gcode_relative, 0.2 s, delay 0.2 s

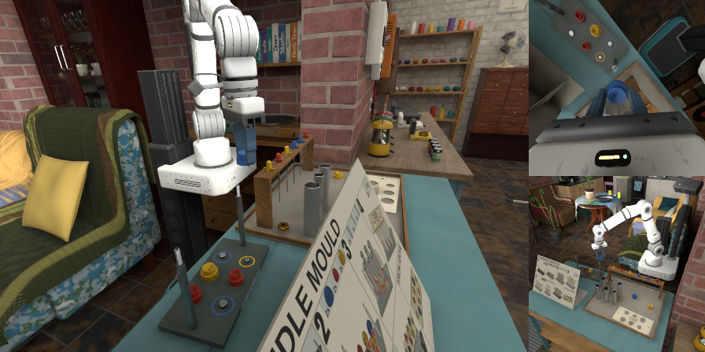R 411 -369 242, 1 0 -100, -78 63 0, 40. Base. Camera 667 -841 416, -38 84 -39, 92 40 -5

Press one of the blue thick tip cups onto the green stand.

G91 G1 X-11.1 Y-22.0 Z-36.6 A0.0 B-0.1 C-0.4 S30.4
